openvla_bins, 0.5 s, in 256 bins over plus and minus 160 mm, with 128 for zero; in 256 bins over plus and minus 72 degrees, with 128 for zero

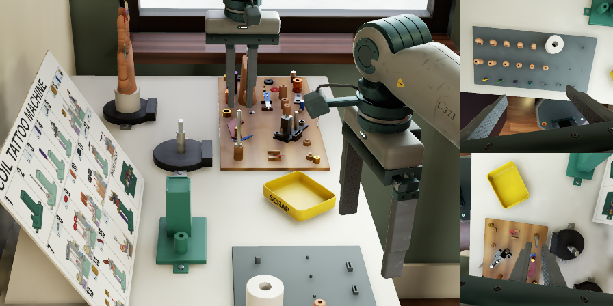R 19 -100 1425, -2 86 51, -100 0 -3, 22. L 180 106 993, -1 86 50, -26 -49 83, 128. Base. Camera 767, 1 -86 -50

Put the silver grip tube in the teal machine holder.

127 128 129 128 128 128 44 128 128 128 128 128 128 255 128 128 128
